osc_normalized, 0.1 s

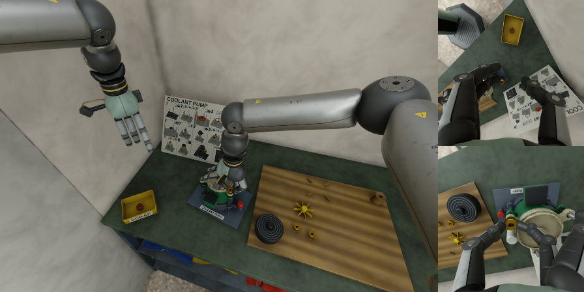R 514 -48 1028, 0 1 -100, 51 86 1, 18, tips 0 -18 145, 23 102 129, 0 17 147, -23 103 129. L 587 250 1223, 0 0 -100, 87 49 0, 35, tips 0 27 145, 23 -26 146, 0 -26 146, -23 -103 129. Base. Head -1 45. Camera 137 -1 1620, 70 -1 -71, -2 -100 0

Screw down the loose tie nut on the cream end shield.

[0.000, 0.000, 0.000, -0.004, -0.002, -0.313, 0.95, 0.000, 0.007, -0.001, 0.000, 0.000, 0.000, 0.000, 0.000, 0.000, 0.000, 0.000, 0.000, 0.000, 0.000, 0.000, 0.000, 0.000, 0.000, 0.44, 0.000, 0.000, 0.000, 0.000, 0.000, 0.000, 0.000, 0.000, 0.000, 0.000, 0.000, 0.000, 0.000, 0.000, 0.000, 0.000, 0.000]
